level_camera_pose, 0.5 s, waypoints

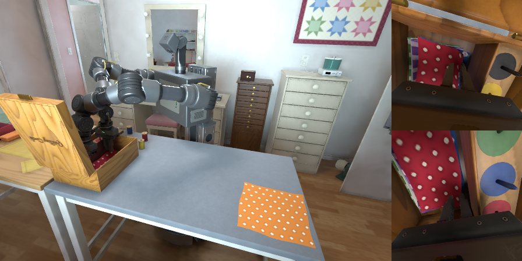R -442 540 895, -1 100 -4, -97 0 26, 15. L -486 541 728, -5 99 -17, -97 0 25, 15. Base. Camera 590, 1 42 91, 100 -3 0
R389635474499600496403500526015 L379635432495599483403500525015 B500500500

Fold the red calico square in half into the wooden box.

R392606473499600496403500526015 L381606432495598483403500525015
